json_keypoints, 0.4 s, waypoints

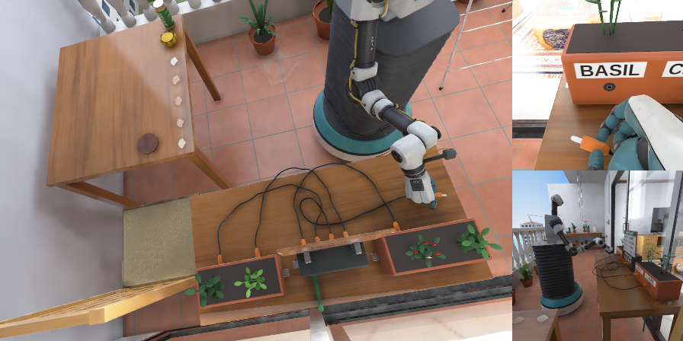R 619 -248 35, 26 54 -80, 84 -54 -10, 1, tips 18 36 106, 18 59 108, 7 45 63, -10 43 56, -22 41 51. Base. Camera 632 -730 1020, -36 0 -93, 44 88 -17
{"arm": {"points": [588.5, -312.4, 130.8, 610.4, -242.0, 35.6, 628.1, -253.4, 33.6], "thumb": [17.6, 35.6, 105.8], "index": [18.2, 58.7, 107.9], "middle": [6.6, 44.8, 62.7], "ring": [-9.9, 43.1, 55.8], "little": [-21.6, 41.5, 51.2]}, "base": [0.0, 0.0, 0.000]}

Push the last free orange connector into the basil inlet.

{"arm": {"points": [579.6, -310.4, 135.0, 619.4, -244.5, 42.4, 631.9, -259.7, 39.2], "thumb": [21.1, 60.0, 87.9], "index": [23.6, 34.3, 88.4], "middle": [6.6, 44.8, 62.6], "ring": [-10.0, 43.4, 55.5], "little": [-21.0, 40.6, 51.9]}, "base": [0.4, -0.2, 0.002]}
